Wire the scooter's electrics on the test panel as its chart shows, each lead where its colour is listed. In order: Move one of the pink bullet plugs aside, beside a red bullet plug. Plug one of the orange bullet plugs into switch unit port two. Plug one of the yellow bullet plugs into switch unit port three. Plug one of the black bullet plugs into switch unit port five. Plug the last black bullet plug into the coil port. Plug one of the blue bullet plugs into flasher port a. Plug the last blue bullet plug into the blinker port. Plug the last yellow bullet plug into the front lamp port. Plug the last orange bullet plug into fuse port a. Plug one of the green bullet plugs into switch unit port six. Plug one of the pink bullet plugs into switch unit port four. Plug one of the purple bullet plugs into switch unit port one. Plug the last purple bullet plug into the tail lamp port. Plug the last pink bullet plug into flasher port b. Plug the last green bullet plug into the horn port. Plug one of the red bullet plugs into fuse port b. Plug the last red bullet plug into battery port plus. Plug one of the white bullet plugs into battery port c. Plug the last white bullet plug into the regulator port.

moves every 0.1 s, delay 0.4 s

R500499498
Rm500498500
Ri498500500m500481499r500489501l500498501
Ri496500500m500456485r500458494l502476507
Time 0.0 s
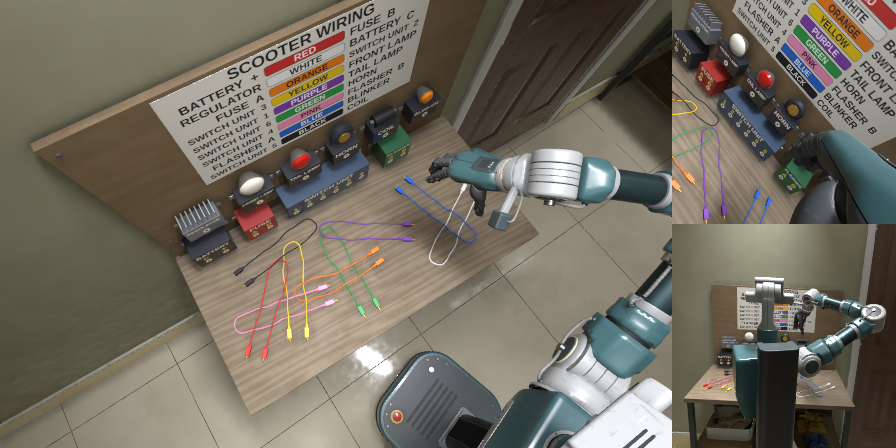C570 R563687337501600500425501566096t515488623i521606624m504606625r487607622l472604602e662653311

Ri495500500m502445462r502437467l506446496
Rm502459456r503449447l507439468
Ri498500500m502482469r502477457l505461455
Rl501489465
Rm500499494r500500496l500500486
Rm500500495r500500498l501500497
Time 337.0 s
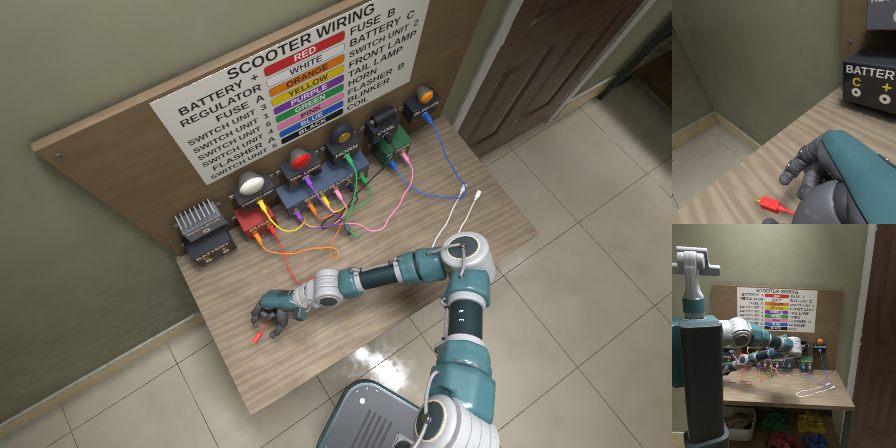C570 R457771279465569437413500549021t515521624i515572625m507543574r490540566l478539559e570704304

hold
hold
R500499497
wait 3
R491511493t500501500i500498500
R483522489500499499500t501507499i501493499m500500499
R484524489t500501500i500498500m499500500
R491517494t500504499i500496499
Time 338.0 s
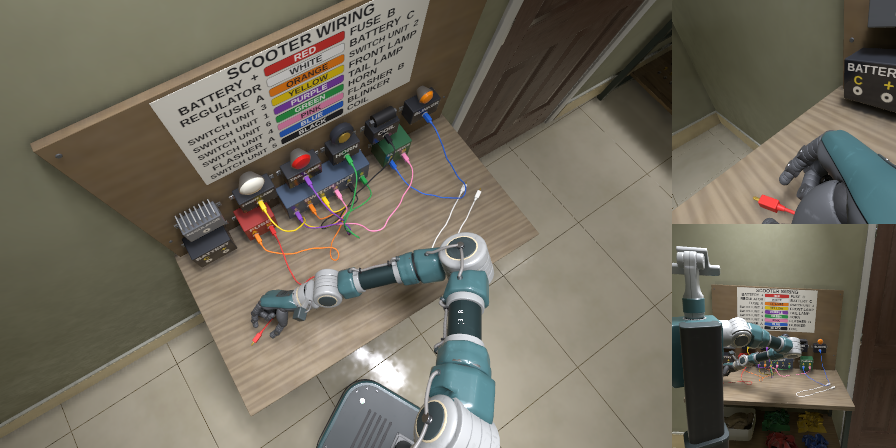C570 R457771278465569437413500549021t515521624i515572625m507543574r490540566l478539559e570704304

R498512497501500500500t500512498i501488497m500500498r500501498l501501498
R500508498t500499500i500499500m500500501r500500501l501500501
R500504498t501506499i501494499m500500499r500500499l500500499
Rt500494502i499507502m500500502r500500501l500500501
Rt499495502
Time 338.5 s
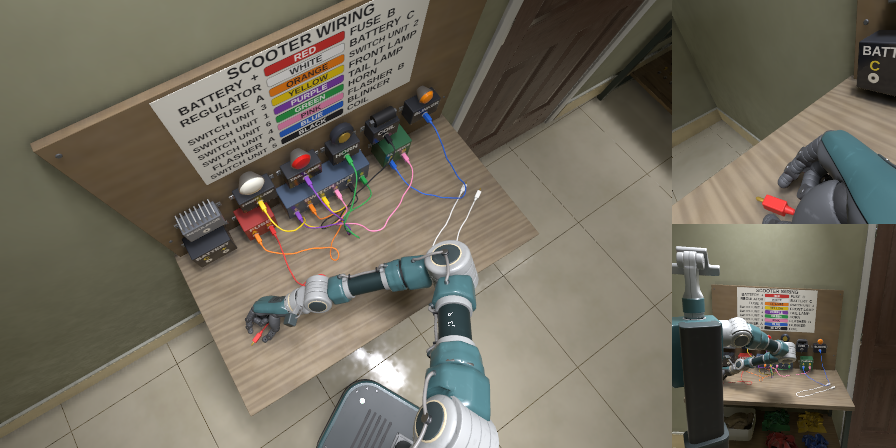C570 R451780275466570437412501548011t515528623i516565624m506543573r490540565l479539559e563713302

Rt498493502r500500501
Rt498500501i499500501
R501501499t498505500i499497500e499497502
Rt499506500i500496500
R501502499501500500500t498507500i500494500
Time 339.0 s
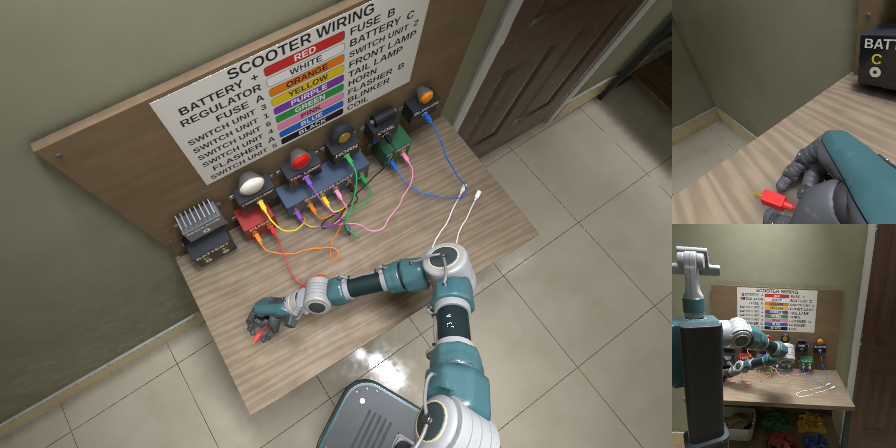C570 R451781276466570437412500548013t517527624i516566625m506543574r490540566l479539559e563713302

Rt498506500i500495500
Rt498506500i500494500
Rt498507499i500493499
Rt498507499i501493500
Rt499507498i501493498m500500499
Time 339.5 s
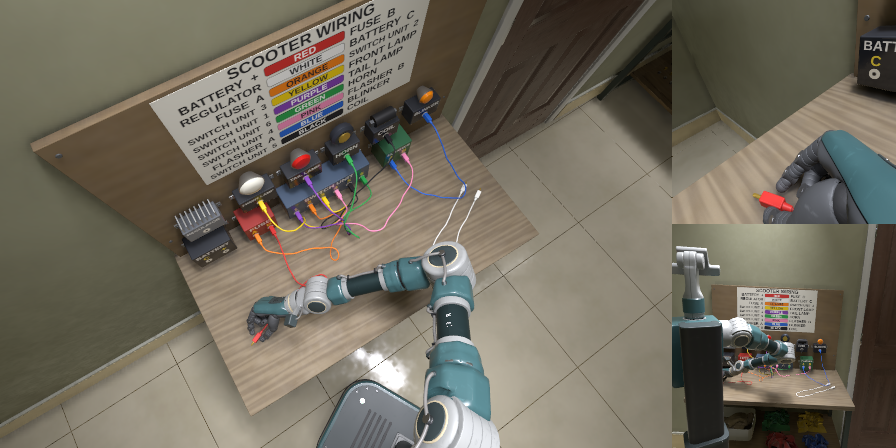C570 R451781276465570438412499548004t517533625i516561626m506543575r490540566l479539559e562713302

Rt500517493i503484493m500500497r500500498l500500498
R502501497t501526488i504475487r500500497
R501498497t501528487i505473487m500500497l501500497
R501493498t501527488m500500497r500500497
R500486498t501523490i503476489m500500497r500500497l501501498
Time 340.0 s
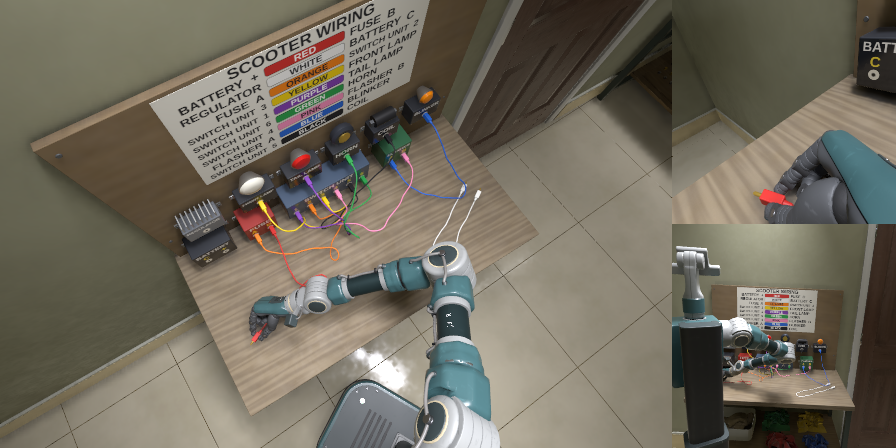C570 R451781276465570438412499548000t517536625i516558626m506543573r490540566l479539559e563713302

R500482498t502515495i503483494m500500497l501501498
R500486497t501512496i502487495m500500497r500500497l500500498
Rm500500497l500500498
R500498497i502486495m500500497r500501497l500500498
Rm500500497l500501498
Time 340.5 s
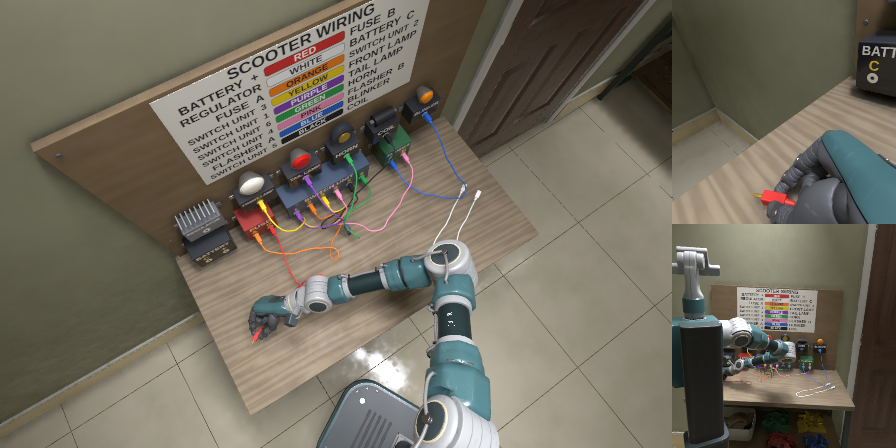C570 R451777276466570438412500548000t516537624i516558626m506544569r490540561l479540555e564711303

hold
Rt502512496m500501498r500501498l500501499
R501497497500501500500
R501490497500505499500
R501483496499510499500r499502499l500501499
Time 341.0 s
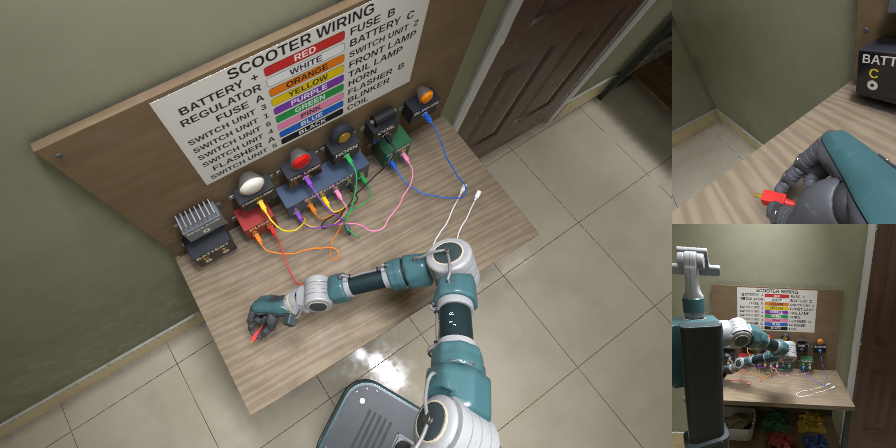C570 R451776276466570438412500548000t516537624i516559626m507544564r490541558l479541552e564710303

R502479496499516498500
R503478497498521498500t501514496i502485495
R503478502498526498500
R505482508498529498500t502517494i503482493
R505488514497531498500t503519493i504480492
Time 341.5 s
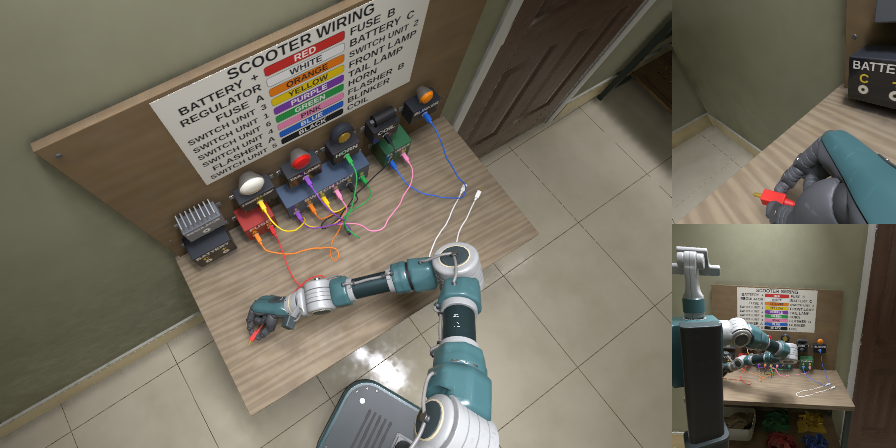C570 R451770275460570441419502558000t517537624i516559626m507545563r490543556l478542551e570715299

R502496520496532498500t503522491i504477490
R497501522496532498500t503524490i504475489
R492504522496532499500t503526488i502472486
R489505522496532499500e467535464
R487505521496532500500e460530467
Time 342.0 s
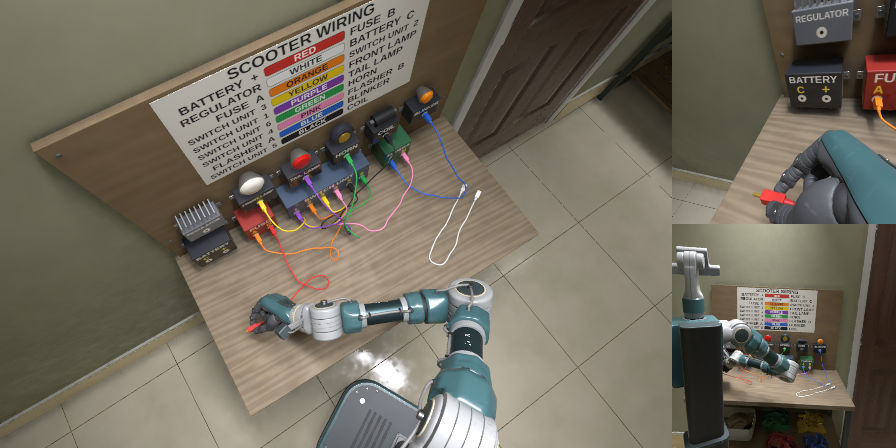C570 R452763283436570467462509592000t517538625i519559626m507545563r490543556l478542551e576732282

R486504521496532500500t504526488i504473487e455525470
R485504520496532500500e450520472
R484504520496532500500e447514475
R484505519496531501500e446509477
R483505519497531502500e445503482
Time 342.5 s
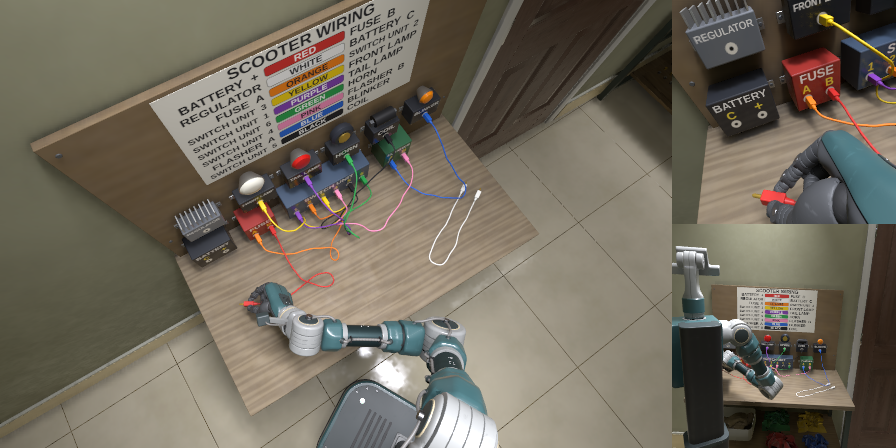C570 R446765296427569501517516597000t516538624i517559626m507545563r490543556l478542551e560749265

R482505519497531502500t505525489e447494498
R482504520497531502500e447487508
R483504521497532503500e446484505
R484504520498526502500
R485504519499514501500t504523490i504475488
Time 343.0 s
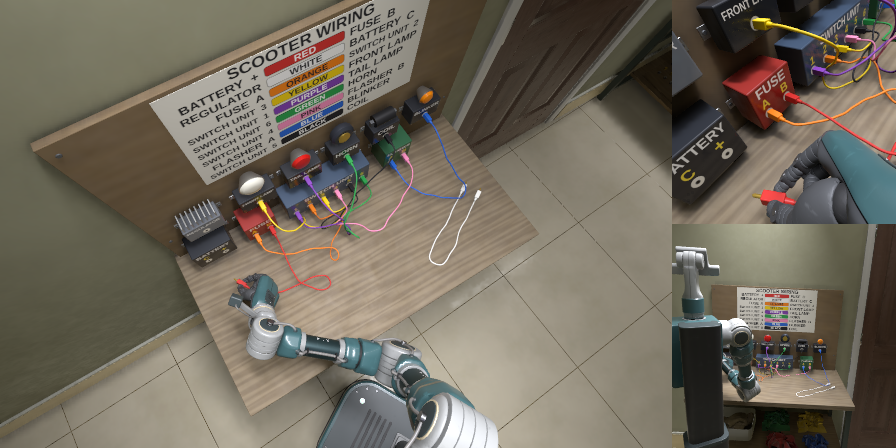C570 R439767309436568536565522573000t517538624i517558626m507545563r490543556l478542551e534752255

R490503516t503525489i504473487
R496502508i505473487
R499500501500500500500t502523490i505476489
R500499498t501515494i503483493m500501499
Rt500511496i502487495
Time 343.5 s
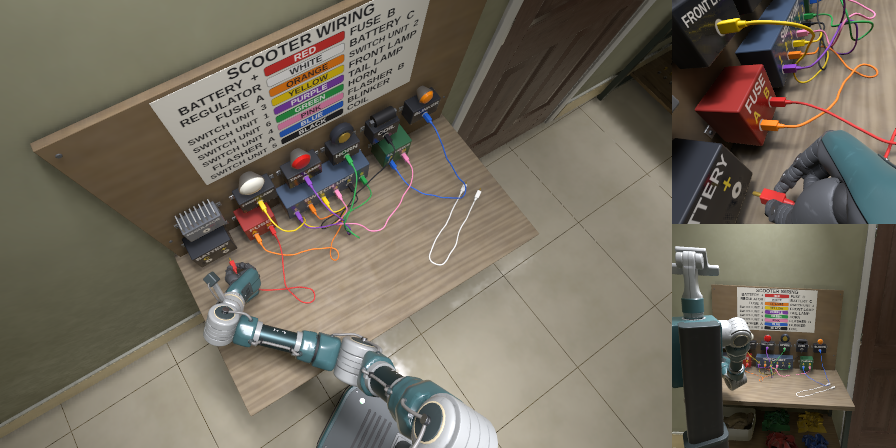C570 R432770319447567552582526551000t519538624i516558626m507545563r490543556l478542551e514745257

hold
R499499501501496501500
R497499505502491501500
R497500505502492501500
hold
